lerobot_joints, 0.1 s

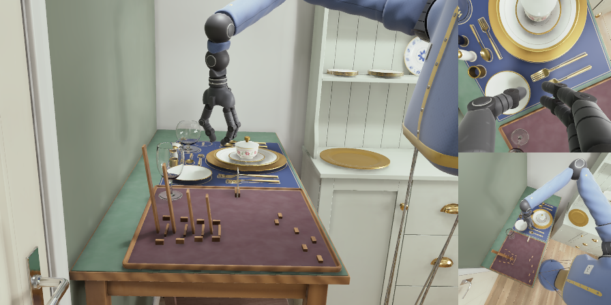R joints 109 37 -123 108 -73 7 -4, 721 -264 150, -3 -12 -99, -95 31 0, 26, tips 0 -27 176, 15 22 178, -15 22 178. Torso joints 893. Base. Camera 474 1110 510, 15 -95 -28, -99 -16 3
{"j1.pos": 109.0, "j2.pos": 37.3, "j3.pos": -122.9, "j4.pos": 108.4, "j5.pos": -72.6, "j6.pos": 6.7, "j7.pos": -4.1, "grip.pos": 17, "thumb_x.pos": 0.0, "thumb_y.pos": -26.9, "thumb_z.pos": 176.3, "index_x.pos": 15.2, "index_y.pos": 22.2, "index_z.pos": 177.8, "middle_x.pos": -15.2, "middle_y.pos": 21.5, "middle_z.pos": 177.6, "t1.pos": 893.3, "forward.pos": 0.0, "left.pos": 0.0, "turn_left.pos": 0.0}

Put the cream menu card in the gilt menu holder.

{"j1.pos": 108.8, "j2.pos": 33.9, "j3.pos": -122.6, "j4.pos": 112.2, "j5.pos": -72.3, "j6.pos": 5.4, "j7.pos": -6.2, "grip.pos": 14, "thumb_x.pos": 0.0, "thumb_y.pos": -21.7, "thumb_z.pos": 175.9, "index_x.pos": 15.2, "index_y.pos": 19.3, "index_z.pos": 177.4, "middle_x.pos": -15.2, "middle_y.pos": 19.1, "middle_z.pos": 177.2, "t1.pos": 893.3, "forward.pos": 0.0, "left.pos": 0.0, "turn_left.pos": 0.0}
